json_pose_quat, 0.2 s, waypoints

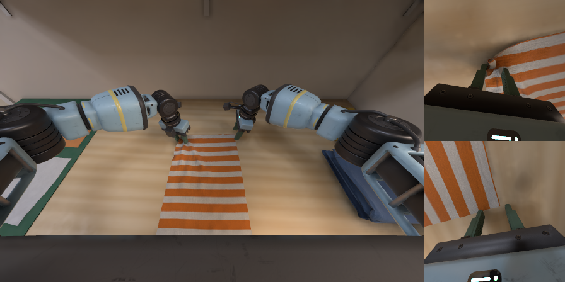R 632 -115 808, 7 19 -98, 100 1 7, 46. L 593 137 806, 6 -10 -99, -38 -92 7, 34. Base. Head 0 52. Camera 190 0 1303, 62 0 -78, 0 -100 0
{"right": {"position": [0.632, -0.115, 0.808], "rotation": [0.041, -0.699, -0.708, -0.090], "gripper": 0.046}, "left": {"position": [0.593, 0.137, 0.806], "rotation": [0.042, 0.980, -0.192, 0.039], "gripper": 0.034}, "base": [0.000, 0.000, 0.000], "head": [0.000, 0.899]}

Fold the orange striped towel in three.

{"right": {"position": [0.638, -0.115, 0.808], "rotation": [0.035, -0.699, -0.708, -0.096]}, "left": {"position": [0.599, 0.141, 0.806], "rotation": [0.043, 0.980, -0.192, 0.040]}, "base": [-0.001, 0.000, 0.000]}
